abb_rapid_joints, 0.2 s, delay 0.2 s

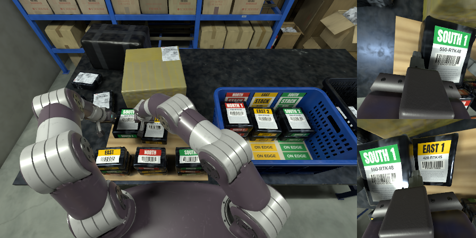R joints -42 55 25 57 -17 21 53, 513 183 154, 34 17 -92, 8 -99 -15, 0. L joints 27 28 58 60 45 24 -68, 510 352 158, 37 -13 -92, -3 -99 13, 0. Torso joints 813. Base. Head 0 55. Camera 15 3 898, 57 0 -82, 0 -100 0
T_ROB_R: MoveAbsJ [-41.7,55.2,25.2,57.2,-16.7,21.2,52.9], vmax, fine, tool0;
T_ROB_R: g_MoveTo 0.0;
T_ROB_L: MoveAbsJ [27.5,27.8,58.4,60.4,45.1,23.8,-67.7], vmax, fine, tool0;
T_ROB_L: g_MoveTo 0.0;
Set_torso [813.0];
Set_base [0.0,0.0,0.0];
Set_head [0.1,55.2];

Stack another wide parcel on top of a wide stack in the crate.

T_ROB_R: MoveAbsJ [-32.0,40.2,29.0,73.7,0.2,17.3,28.8], vmax, fine, tool0;
T_ROB_L: MoveAbsJ [14.5,19.3,54.5,73.7,39.8,21.6,-50.9], vmax, fine, tool0;
Set_base [0.0,0.1,0.0];
